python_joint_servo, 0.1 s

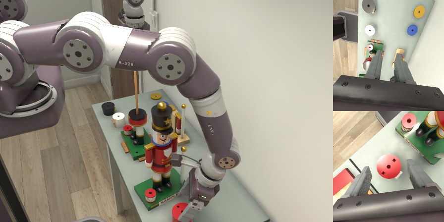R joints 29 79 5 74 0 44 0, 381 -367 94, -33 18 -93, 48 88 -1, 79. L joints -4 11 55 78 -1 36 -83, 440 161 300, 1 1 -100, 100 3 1, 29. Torso joints 927. Base. Camera 117 -797 780, 34 73 -59, 91 -42 1
right.servo_j([0.505, 1.383, 0.093, 1.287, -0.008, 0.763, 0.008])
right.gripper.move(0.079)
left.servo_j([-0.078, 0.185, 0.963, 1.353, -0.018, 0.635, -1.448])
left.gripper.move(0.029)
torso.move(0.927)
base.move(0.000, 0.000, 0.000)

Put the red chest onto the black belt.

right.servo_j([0.506, 1.460, 0.087, 1.216, -0.008, 0.768, 0.007])
left.servo_j([-0.078, 0.187, 0.962, 1.351, -0.018, 0.636, -1.448])
